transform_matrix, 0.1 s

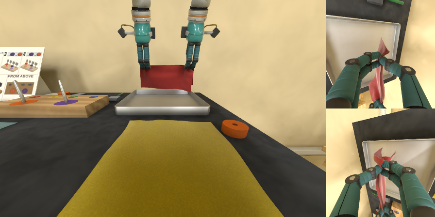R 687 -108 168, 43 0 -90, -90 -1 -43, 0, tips 0 -5 142, 12 7 144, -12 6 145. L 686 72 166, 43 2 -90, 90 -1 43, 0, tips 0 5 142, 12 -8 145, -12 -7 145. Base. Head 0 20. Camera 192 0 153, 94 0 -34, 0 -100 0
right matrix: 0.010 -0.903 0.430 0.687 -1.000 -0.009 0.005 -0.108 0.000 -0.430 -0.903 0.168; gripper: 0.000; thumb: 0.000 -0.005 0.142; index: 0.012 0.007 0.144; middle: -0.012 0.006 0.145
left matrix: 0.003 0.902 0.431 0.686 1.000 -0.012 0.018 0.072 0.022 0.431 -0.902 0.166; gripper: 0.000; thumb: 0.000 0.005 0.142; index: 0.012 -0.008 0.145; middle: -0.012 -0.007 0.145
base: 0.000 0.000 0.000
head: 0.001 0.350

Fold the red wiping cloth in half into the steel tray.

right matrix: 0.010 -0.866 0.500 0.717 -1.000 -0.009 0.005 -0.103 0.001 -0.500 -0.866 0.164; thumb: 0.000 0.016 0.128; index: 0.012 -0.013 0.135; middle: -0.012 -0.013 0.135
left matrix: 0.002 0.865 0.501 0.715 1.000 -0.012 0.018 0.076 0.022 0.501 -0.865 0.163; thumb: 0.000 -0.017 0.128; index: 0.012 0.011 0.135; middle: -0.012 0.011 0.135
